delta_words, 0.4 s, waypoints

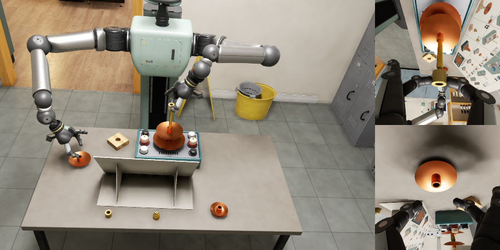R -406 1171 1132, 50 87 2, -4 0 100, 60, tips 0 -39 137, 23 103 129, 0 38 139, -23 102 129. L 13 937 1222, -50 87 -2, 4 0 -100, 21, tips 0 23 129, 23 -84 143, 0 -16 130, -23 -82 144. Base. Camera 1245, 6 65 76, 100 -9 0

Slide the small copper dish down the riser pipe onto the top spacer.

R right 1 down 18 cw 1 close 4t500503496i500500500m500496495r500500500 L right 1 down 7 tipaway 0 close 14t500493496i500496498m500510495r500500500 B501500500
